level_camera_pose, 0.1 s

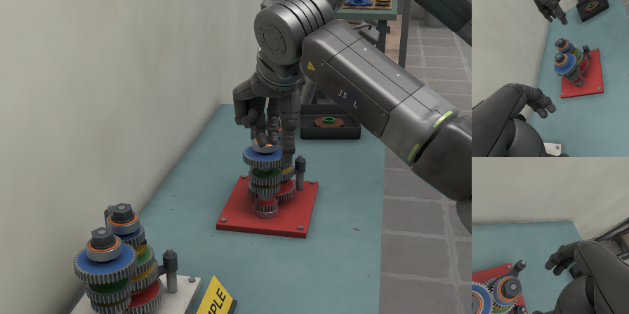R 88 366 1130, 0 100 0, -45 0 89, 60, tips 15 9 124, 24 84 125, 6 84 125, -10 41 65, -22 39 59. L 49 356 810, 1 100 0, 28 0 -96, 60, tips 15 -9 124, 24 -84 126, 6 -85 126, -10 -40 66, -22 -39 60. Base. Camera 1435, -1 42 91, 100 2 0
R522592532500600500455500589060t500500500i500500500m500500500r500500500l500500500 L512589452501600500528500404060t500500500i500500500m500500500r500500500l500500500 B500500500

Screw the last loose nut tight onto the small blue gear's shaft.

R530591536500600500442500581060r500499501 L512589453501600500528500404061
